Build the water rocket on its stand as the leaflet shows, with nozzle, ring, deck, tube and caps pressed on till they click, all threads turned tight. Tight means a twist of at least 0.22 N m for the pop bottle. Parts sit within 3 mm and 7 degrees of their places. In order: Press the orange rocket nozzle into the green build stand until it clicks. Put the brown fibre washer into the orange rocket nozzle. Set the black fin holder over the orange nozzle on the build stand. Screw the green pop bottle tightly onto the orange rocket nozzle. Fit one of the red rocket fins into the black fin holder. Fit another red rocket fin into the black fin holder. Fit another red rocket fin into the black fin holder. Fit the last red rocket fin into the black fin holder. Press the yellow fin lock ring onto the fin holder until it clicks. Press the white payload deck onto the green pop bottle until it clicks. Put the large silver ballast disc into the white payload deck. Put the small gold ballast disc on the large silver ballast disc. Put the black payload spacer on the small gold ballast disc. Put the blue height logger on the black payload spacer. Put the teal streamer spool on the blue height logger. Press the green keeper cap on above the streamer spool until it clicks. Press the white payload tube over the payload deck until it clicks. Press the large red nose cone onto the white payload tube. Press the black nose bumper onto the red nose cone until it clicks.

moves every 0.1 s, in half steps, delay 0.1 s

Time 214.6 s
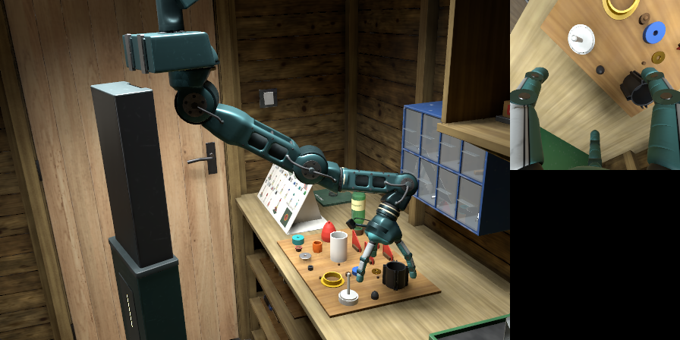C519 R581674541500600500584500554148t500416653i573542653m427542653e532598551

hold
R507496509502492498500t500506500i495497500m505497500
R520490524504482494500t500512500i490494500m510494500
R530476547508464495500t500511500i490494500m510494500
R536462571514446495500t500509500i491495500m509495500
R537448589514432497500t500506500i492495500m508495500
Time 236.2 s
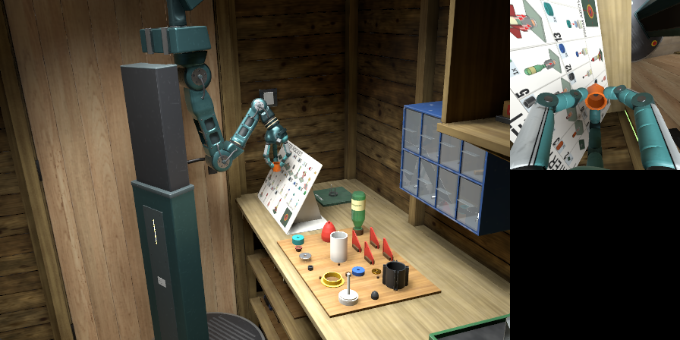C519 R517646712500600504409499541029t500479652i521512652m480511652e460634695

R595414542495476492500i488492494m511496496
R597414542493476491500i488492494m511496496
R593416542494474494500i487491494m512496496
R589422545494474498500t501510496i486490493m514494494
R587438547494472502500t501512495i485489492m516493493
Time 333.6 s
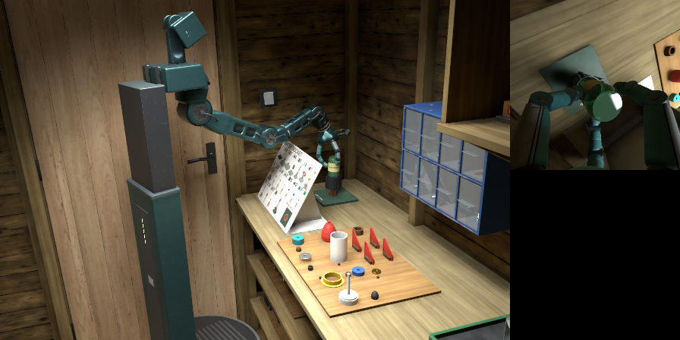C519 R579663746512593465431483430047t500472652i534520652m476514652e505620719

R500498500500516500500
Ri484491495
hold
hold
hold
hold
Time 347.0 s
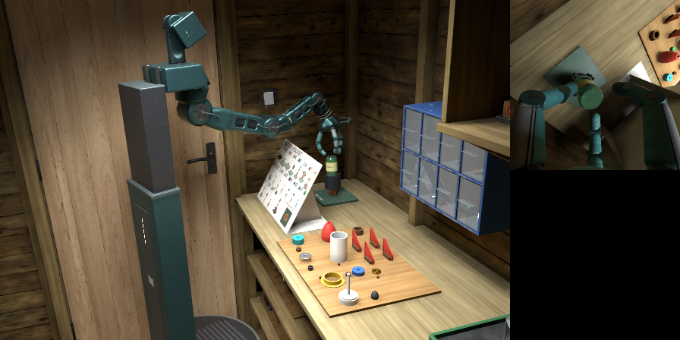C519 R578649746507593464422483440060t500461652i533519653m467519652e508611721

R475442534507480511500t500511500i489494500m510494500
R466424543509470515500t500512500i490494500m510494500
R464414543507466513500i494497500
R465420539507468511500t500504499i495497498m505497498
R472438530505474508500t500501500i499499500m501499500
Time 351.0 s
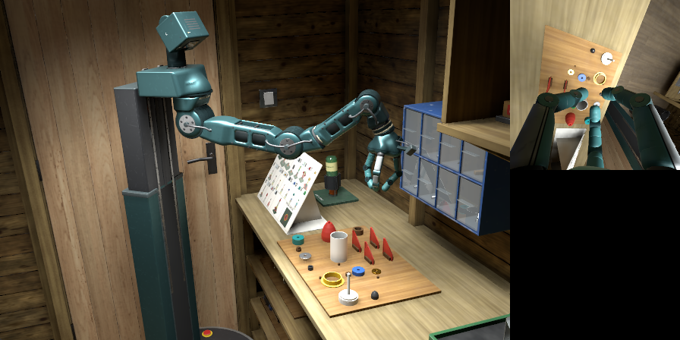C519 R584623567481597483402480497025t500479653i518510652m482510652e524596601

R497496510
hold
hold
hold
R502502496
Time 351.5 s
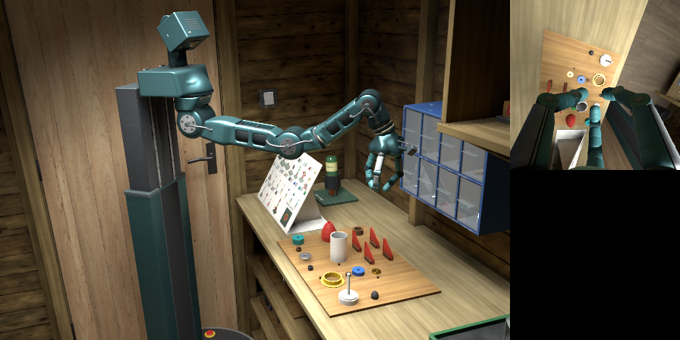C519 R584623567481597483402481498025t500479653i518510652m482510652e525596599

hold
hold
hold
hold
R503522508502492500500
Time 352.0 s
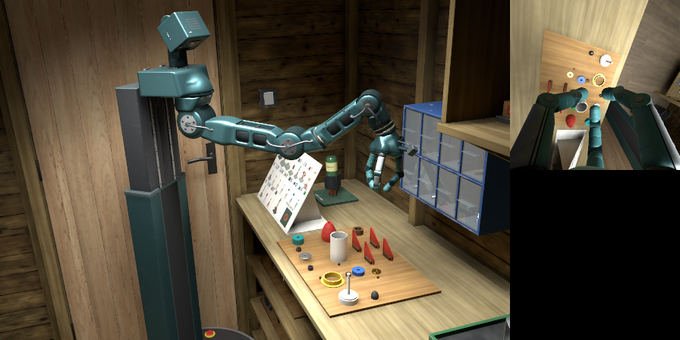C519 R584623566481597483402480498025t500479653i518510652m482510652e525596599

R509548519504482500500
R512578531508470501500
R512598545510462501500
R510612555512456499500
R507616561514456495500
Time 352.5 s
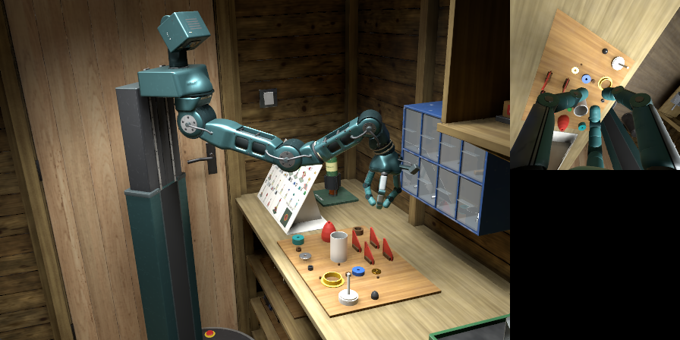C519 R586642575485598485406481473025t500479653i518510652m482510652e523607601

R503616566515458493500
R499612568517460491500
R492604570517462491500
R489590565515466489500
R488568551513476491500
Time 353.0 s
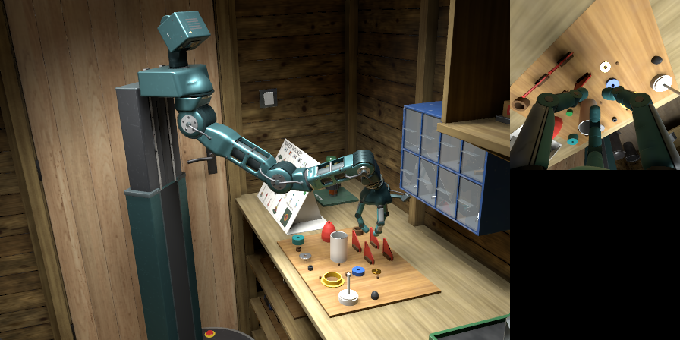C519 R586672593496600495423493437025t500479653i518510652m482510652e516627607

R491544533508486495500
R495520516504492496500
R500506504
hold
hold
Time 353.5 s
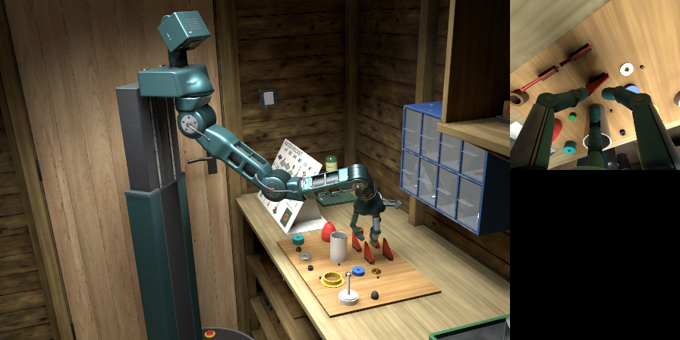C519 R585681600501600500430500429025t500479653i518510652m482510652e511635610

R500520500
R500540500500498502500
R500542502
R502532500500498500500
R500518500
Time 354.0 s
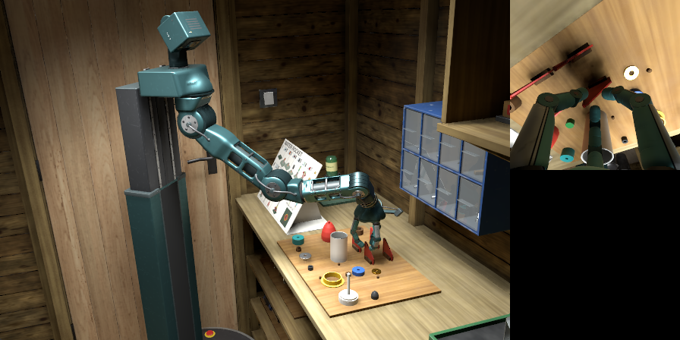C519 R585688600500600500431500428025t500479653i518510652m482510652e511635610

hold
R498500500
hold
R500500500t500508501m506497501
Rt500516495m512493494
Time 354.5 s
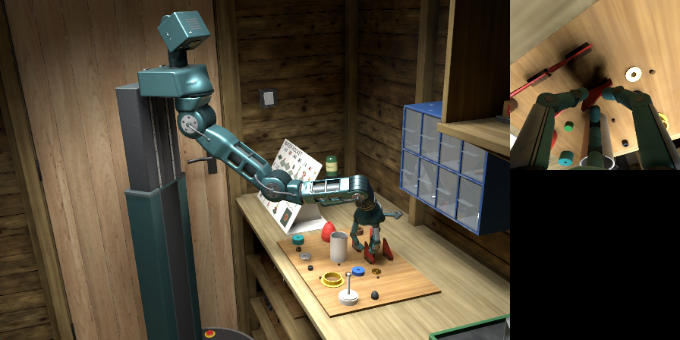C519 R585689600500600500431500428025t500479653i518510652m482510652e511635610

Rt500517493m512493494
Rt500518491m512493493
Rt500515492m511493492
Rt500515492
Rt500516491
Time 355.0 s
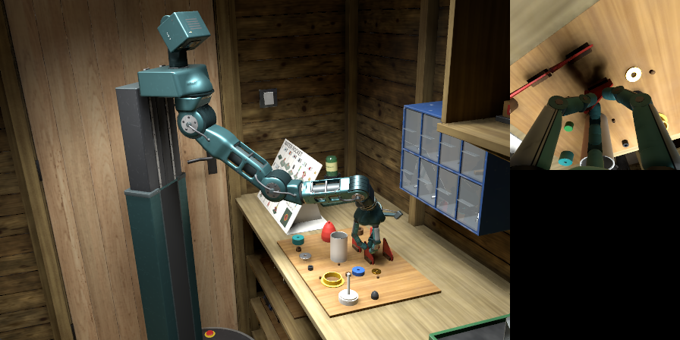C519 R585689600500600500431500428008t500495649i519511652m491505649e511635610

hold
Rt500515491m510494493
hold
hold
R500476500
R500446502500504500500
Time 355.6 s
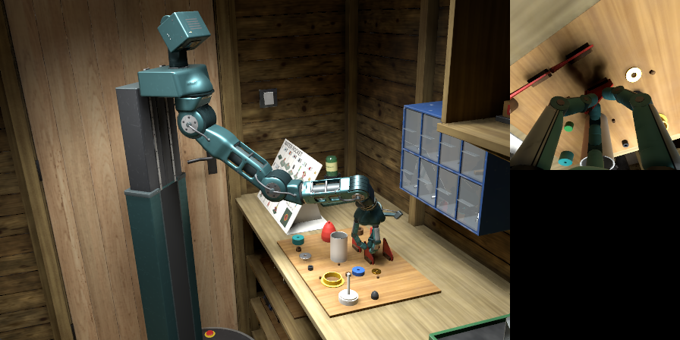C519 R585689600500600500431500428008t500496649i519511652m490506649e511635610

R503412514498516502500
R504390526496528504500
R503382536496534502500
R499390540498536500500
R495416534500532498500
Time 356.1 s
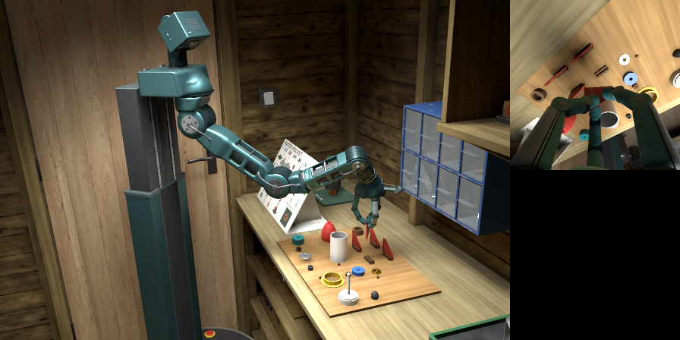C519 R586665605499600498419498441007t500499648i519511652m488507649e514633613

R494446522500522498500
R497474510500510500500
hold
hold
hold
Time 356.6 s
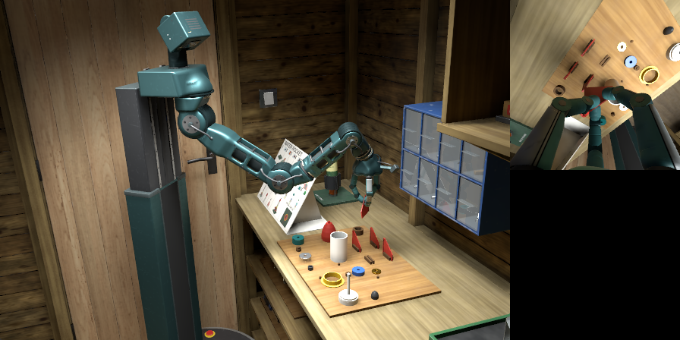C519 R585652610500600498410499456007t500499648i519511652m488507649e516631617

B500500501
B500500506
B500500517
B501500530
R500500504 B501500542
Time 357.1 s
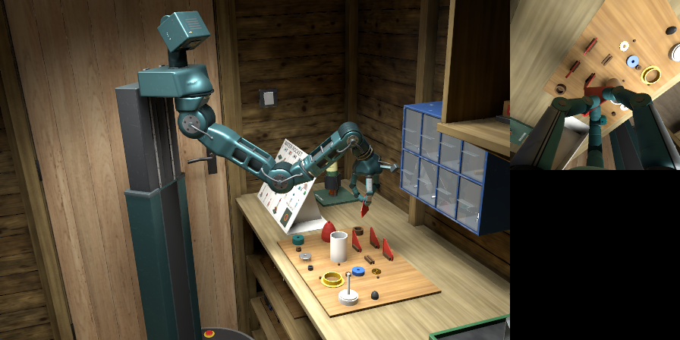C519 R586652613500600498411499454007t500499648i519511652m488507649e517631618

B500500553
R500500504 B500500561
B500500566
B501500571
R500500502 B501500575
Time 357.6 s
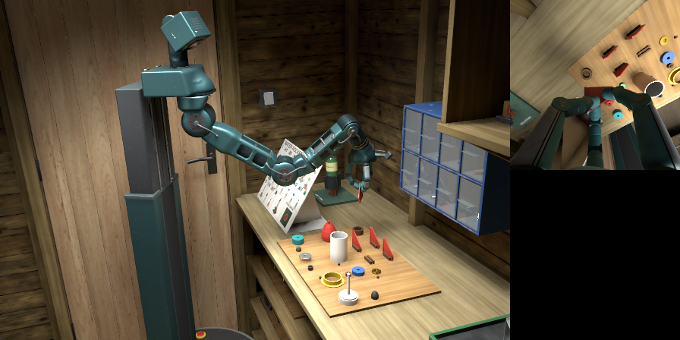C519 R588652647500600498422499437007t500500648i519511652m488507649e519631637

B501500576
B501500575
B501500571
B501500566
B501500559
